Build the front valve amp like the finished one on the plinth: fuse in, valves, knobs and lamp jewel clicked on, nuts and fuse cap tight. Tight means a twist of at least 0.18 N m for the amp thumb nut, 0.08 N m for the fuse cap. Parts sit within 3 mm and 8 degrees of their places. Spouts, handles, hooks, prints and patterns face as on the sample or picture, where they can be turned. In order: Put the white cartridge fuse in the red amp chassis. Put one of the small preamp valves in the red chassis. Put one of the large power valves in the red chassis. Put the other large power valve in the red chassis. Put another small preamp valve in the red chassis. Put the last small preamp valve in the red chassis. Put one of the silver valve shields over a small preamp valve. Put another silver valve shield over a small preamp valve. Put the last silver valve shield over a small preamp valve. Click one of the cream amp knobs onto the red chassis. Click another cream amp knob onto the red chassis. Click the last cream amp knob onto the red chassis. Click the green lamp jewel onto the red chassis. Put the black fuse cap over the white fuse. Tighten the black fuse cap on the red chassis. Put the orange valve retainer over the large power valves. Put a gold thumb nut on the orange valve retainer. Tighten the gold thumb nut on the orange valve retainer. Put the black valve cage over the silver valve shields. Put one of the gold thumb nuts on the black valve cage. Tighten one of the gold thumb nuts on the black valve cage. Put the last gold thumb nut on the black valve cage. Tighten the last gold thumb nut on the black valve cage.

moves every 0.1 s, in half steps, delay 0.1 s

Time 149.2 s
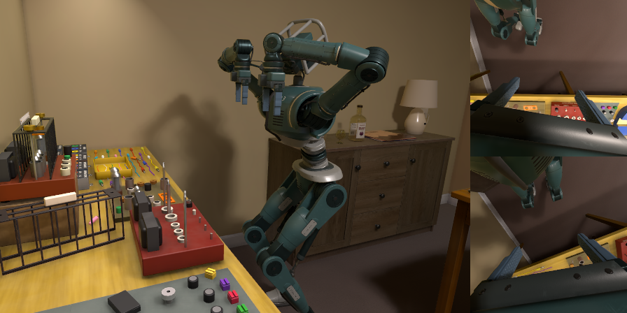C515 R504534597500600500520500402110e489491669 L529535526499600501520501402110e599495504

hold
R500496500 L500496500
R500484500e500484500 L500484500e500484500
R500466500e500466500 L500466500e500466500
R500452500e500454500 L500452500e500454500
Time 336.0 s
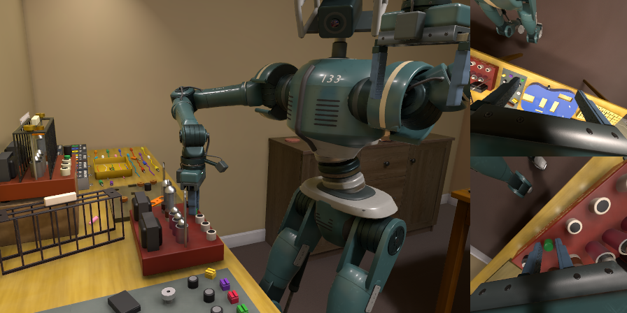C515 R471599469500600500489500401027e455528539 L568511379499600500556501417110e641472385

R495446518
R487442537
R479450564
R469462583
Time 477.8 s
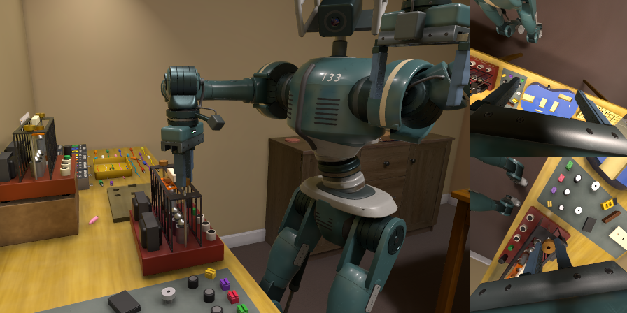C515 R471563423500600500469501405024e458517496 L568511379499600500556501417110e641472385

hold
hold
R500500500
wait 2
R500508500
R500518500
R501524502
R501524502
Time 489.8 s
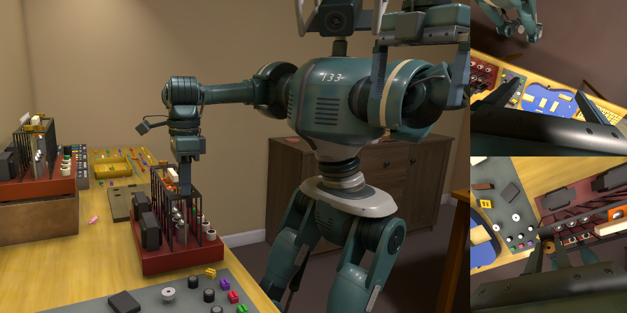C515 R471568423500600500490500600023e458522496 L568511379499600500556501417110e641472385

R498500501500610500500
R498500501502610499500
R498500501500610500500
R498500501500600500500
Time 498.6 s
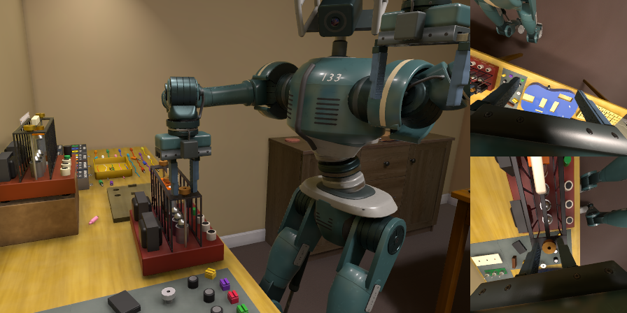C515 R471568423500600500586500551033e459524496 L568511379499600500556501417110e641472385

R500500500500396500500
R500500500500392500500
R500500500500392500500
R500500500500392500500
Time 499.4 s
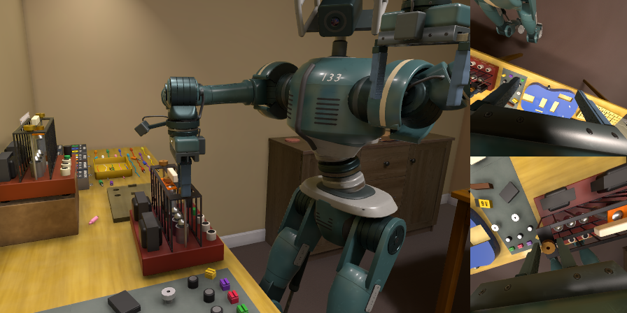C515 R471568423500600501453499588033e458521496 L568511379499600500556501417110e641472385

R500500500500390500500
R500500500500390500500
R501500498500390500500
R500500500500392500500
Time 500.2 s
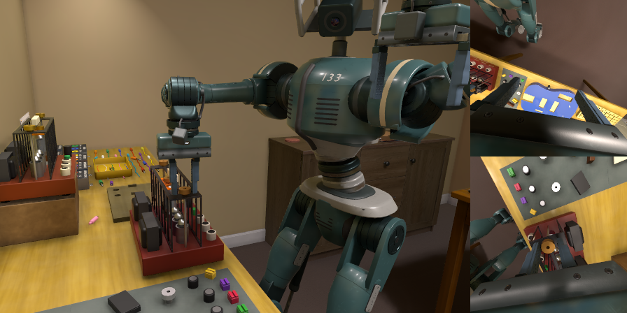C515 R471568423500600500412500453033e458520496 L568511379499600500556501417110e641472385

R500500500500390500500
R500500500500392500500
R500500500500392500500
R500500500500390500500
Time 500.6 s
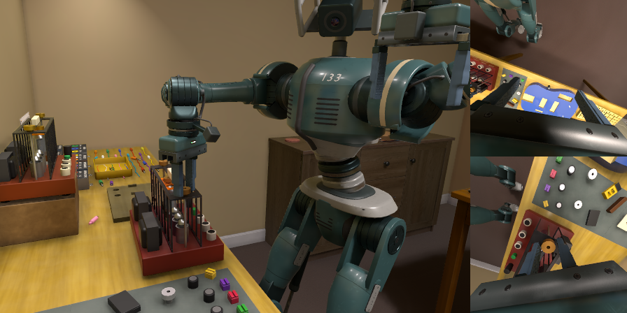C515 R471568423500600500471500404033e458519496 L568511379499600500556501417110e641472385

R500500500500390500500
R500500500500392500500
R500500500500392500500
R500500500500390500500
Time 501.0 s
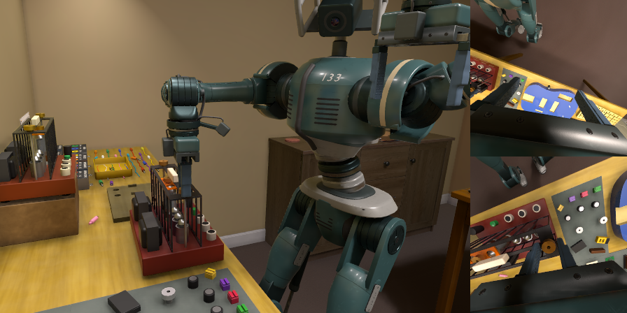C515 R471568423500600500547500412033e458519496 L568511379499600500556501417110e641472385

R500500500500392500500
R500500500500400500500
R500500500500434500500
hold
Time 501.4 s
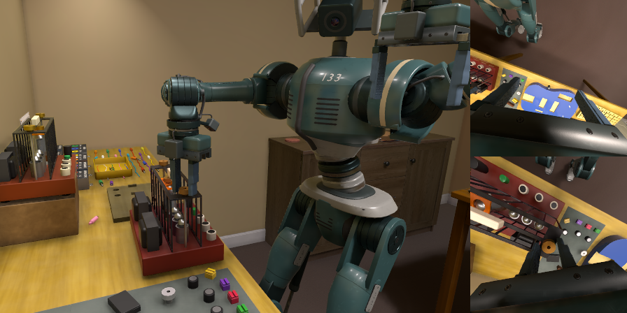C515 R471568423500600500594500466033e458519496 L568511379499600500556501417110e641472385

R500500500502496499500
R500500500502500499467
R500500500500500500500
hold
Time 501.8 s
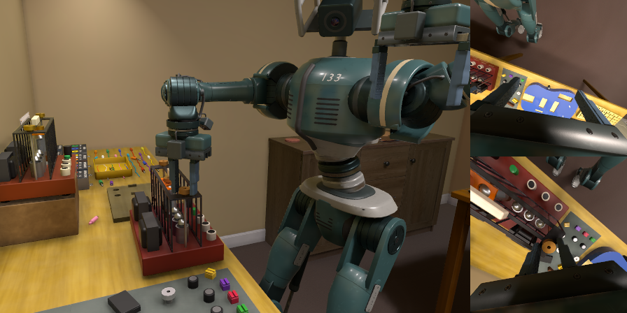C515 R471568423500600501596500471027e458518496 L568511379499600500556501417110e641472385

hold
R498500501500508500500
R498500501500544500500
R498500501500584500500
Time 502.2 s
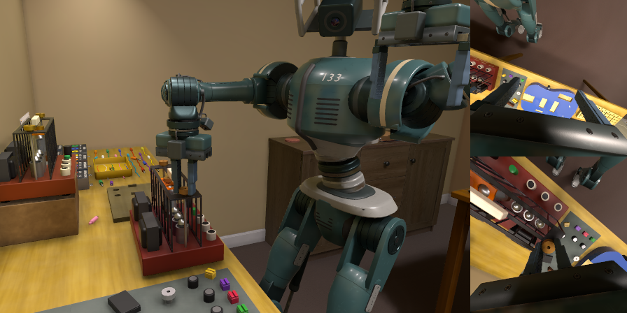C515 R471568423500600501594500466023e458519496 L568511379499600500556501417110e641472385

R498500501500606500500
R498500501500610500500
R498500501500610500500
R498500501500610500500
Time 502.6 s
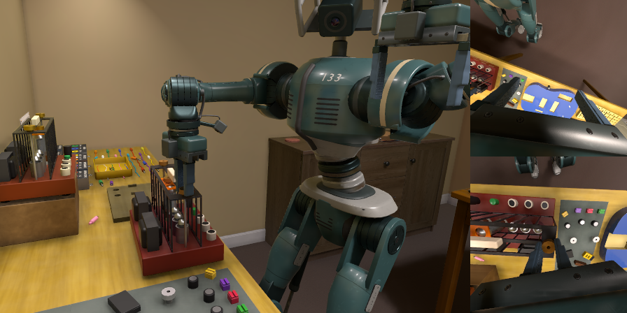C515 R471568423500600500547500412023e458519496 L568511379499600500556501417110e641472385

R498500501500608500500
R498500501500608500500
R498500501502608499500
R498500501502608499500
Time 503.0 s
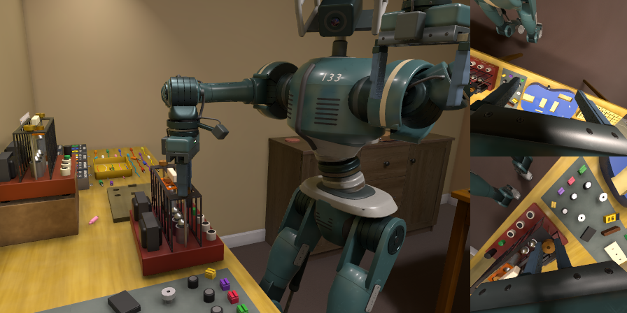C515 R471568423500600500471500404023e458520496 L568511379499600500556501417110e641472385

R498500501500610500500
R498500501501610502500
R498500501502610499500
R498500501502608499500
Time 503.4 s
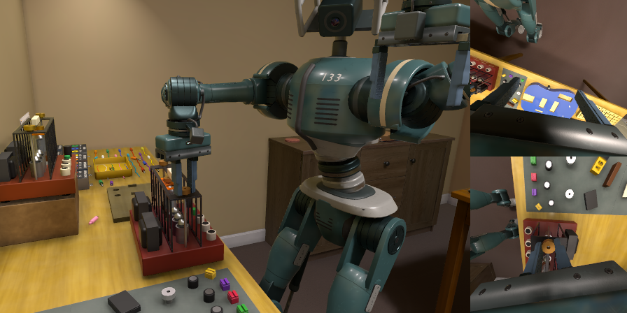C515 R471568423500600500412500453023e458520496 L568511379499600500556501417110e641472385

R498500501502610499500
R498500501502610499500
R498500501502608499500
R498500501500610500500
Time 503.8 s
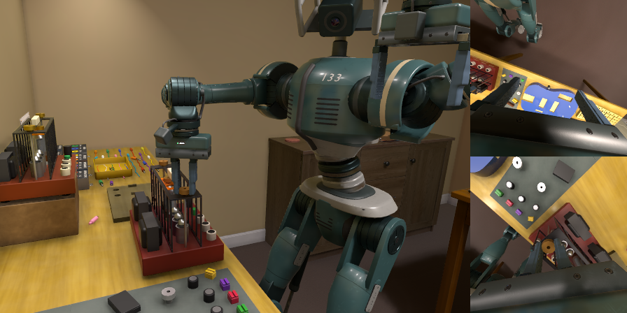C515 R471568423500600500404500530023e458521496 L568511379499600500556501417110e641472385

R498500501500608500500
R498500501500610500500
R498500501500608500500
R498500501502608499500
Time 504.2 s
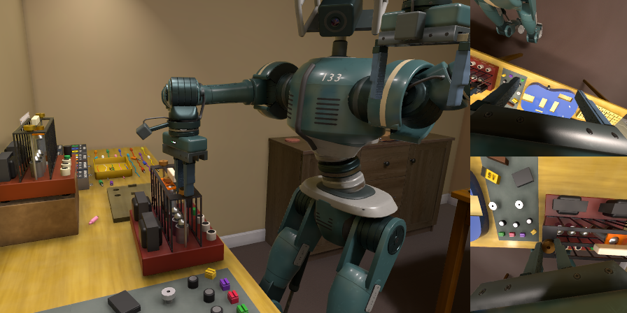C515 R472569423500600500453500588023e458522496 L568511379499600500556501417110e641472385

R498500501502610499500
R498500501500608500500
R498500501500610500500
R498500501500610500500
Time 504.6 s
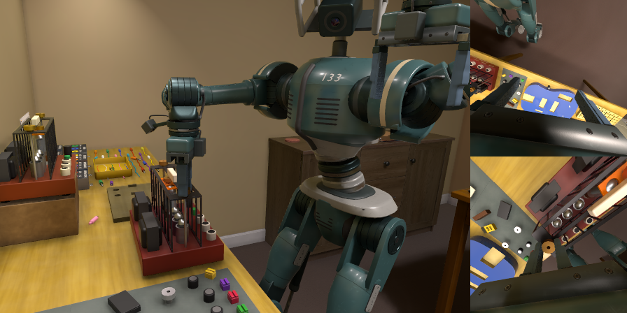C515 R472569423500600500529500596023e458523496 L568511379499600500556501417110e641472385

R498500501502608499500
R498500501502602499500
R498500501500566500500
R498500501500526500500
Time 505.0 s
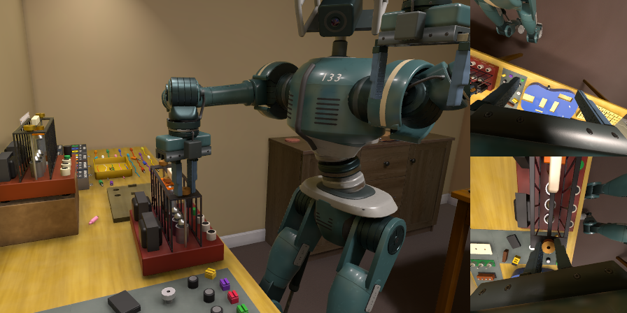C515 R472569423500600500586500551023e459524496 L568511379499600500556501417110e641472385

hold
hold
R498500501500498500510
hold
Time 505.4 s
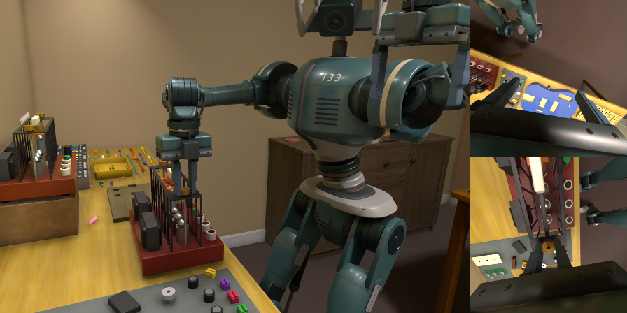C515 R472569423500600500588500547023e459524496 L568511379499600500556501417110e641472385

hold
hold
R500498500500492500500
R500498500500456500500
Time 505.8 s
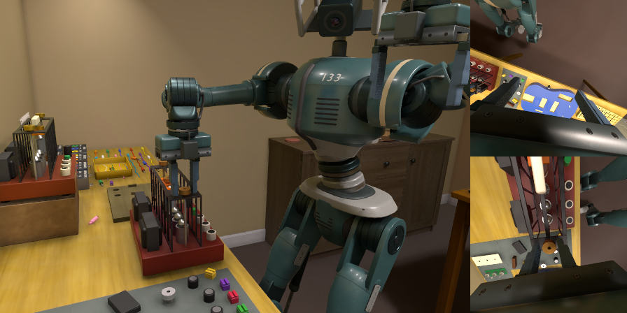C515 R471569423500600500588500548033e459524496 L568511379499600500556501417110e641472385

R500500500500418500500
R500502500500396500500
R500500500500392500500
R502500499500392500500
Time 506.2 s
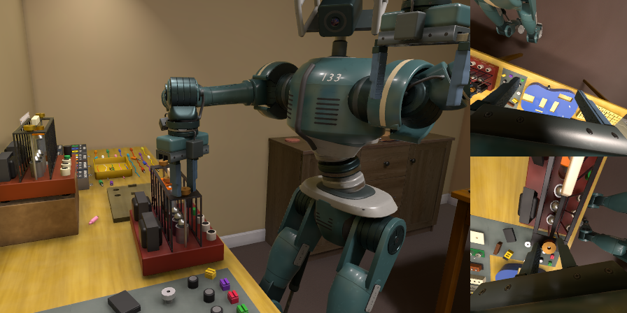C515 R471569423500600500547500588033e458523496 L568511379499600500556501417110e641472385

R502500499500392500500
R500500500500390500500
R500500500500390500500
R500500500500390500500
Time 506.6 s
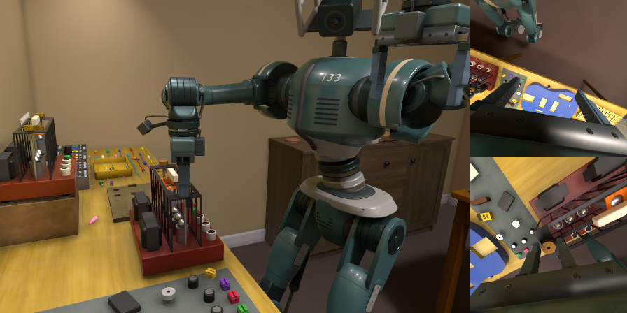C515 R471568423500600500471500596033e458522496 L568511379499600500556501417110e641472385

R500500500500392500500
R500500500498392501500
R500500500498392501500
R500500500500390500500
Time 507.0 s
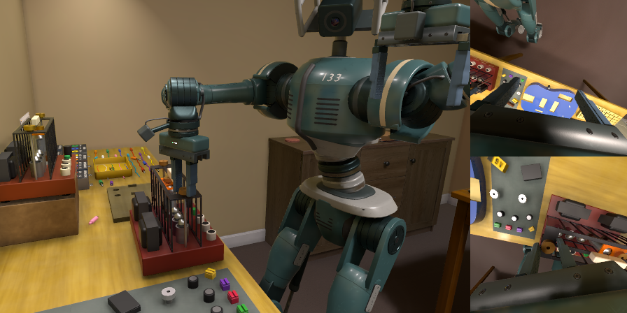C515 R471569423500600500412500547033e458521496 L568511379499600500556501417110e641472385

R500500500500390500500
R500500500500392500500
R500500500500390500500
R500500500500390500500
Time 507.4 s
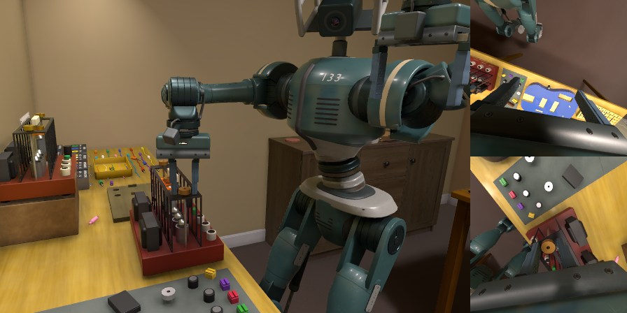C515 R471568423500600500404500471033e458520496 L568511379499600500556501417110e641472385

R500500500500390500500
R500500500500392500500
R500500500500392500500
R500500500500392500500
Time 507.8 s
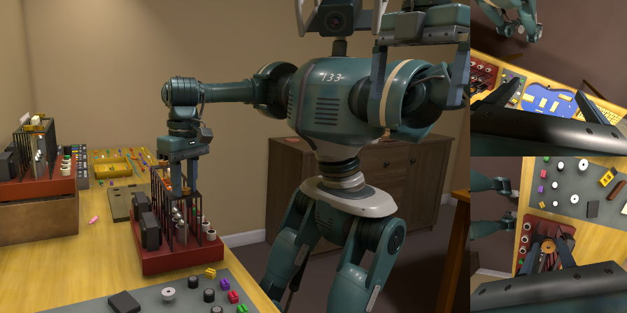C515 R471569423500600500453500412033e458519496 L568511379499600500556501417110e641472385

R500500500500390500500
R498500501500390500500
R498500501500392500500
R500500500500392500500
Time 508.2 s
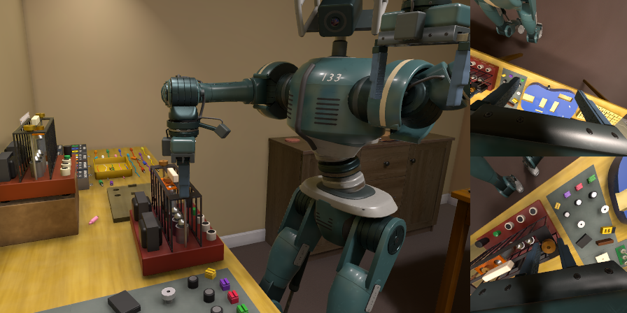C515 R471569423500600500529500404033e458519496 L568511379499600500556501417110e641472385

R500500500500392500500
R500500500500390500500
R500500500500398500500
R500500500500436500500
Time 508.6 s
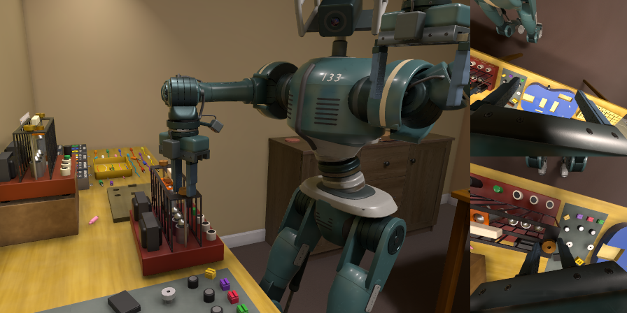C515 R471569423500600500588500453033e458519496 L568511379499600500556501417110e641472385

R500500500500474500500
hold
R500500500500500500467
hold
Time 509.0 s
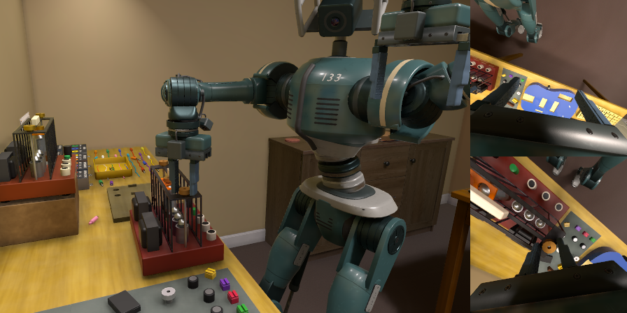C515 R471569423500600500596500471032e458518496 L568511379499600500556501417110e641472385

hold
hold
R498500501500508500500
R498500501500546500500
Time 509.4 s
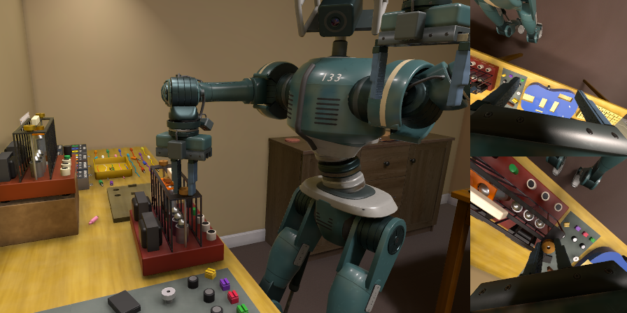C515 R471569423500600500596500471023e458519496 L568511379499600500556501417110e641472385

R498500501500588500500
R498500501502610499500
R498500501502616499500
R498500501500616500500
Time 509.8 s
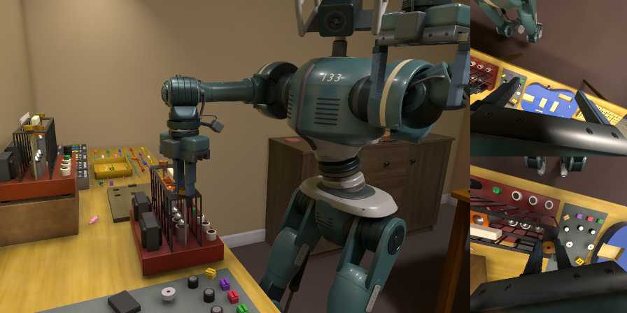C515 R471569423500600500562500422023e458519496 L568511379499600500556501417110e641472385

R498500501500616500500
R498500501500616500500
R498500501500614500500
R498500501502614499500
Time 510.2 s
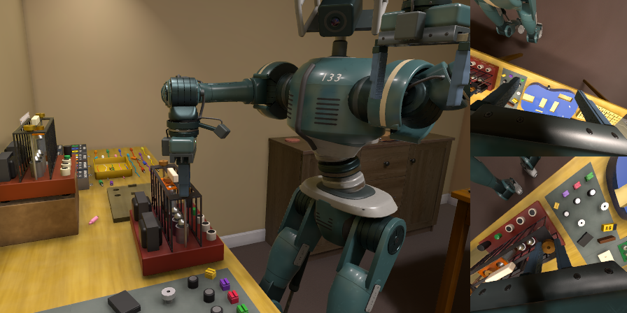C515 R471569423500600500484500401023e458520496 L568511379499600500556501417110e641472385

R498500501502614499500
R498500501502614499500
R498500501502614499500
R498500501502614499500
